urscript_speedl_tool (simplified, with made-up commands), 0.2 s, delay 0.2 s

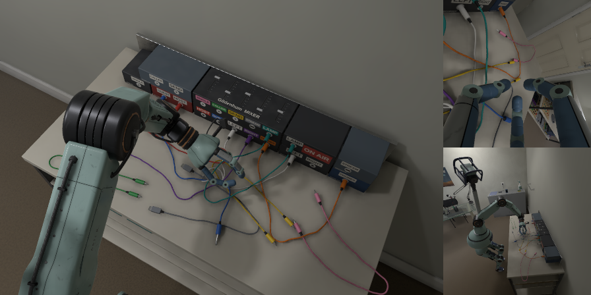R 54 915 463, 78 47 -42, -20 -44 -87, 24, tips 0 -20 147, 17 10 146, -17 10 146. Base. Camera 1046, 1 86 52, 100 -2 0

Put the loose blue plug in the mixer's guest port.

speedl(in_tool([-0.050, 0.036, 0.018, -0.50, -0.39, 0.33]), a=5)
rq_move(211)
set_thumb([0.000, 0.000, 0.000])
set_index([0.000, 0.000, 0.000])
set_middle([0.000, 0.000, 0.000])
set_base([0.000, 0.000, 0.00])
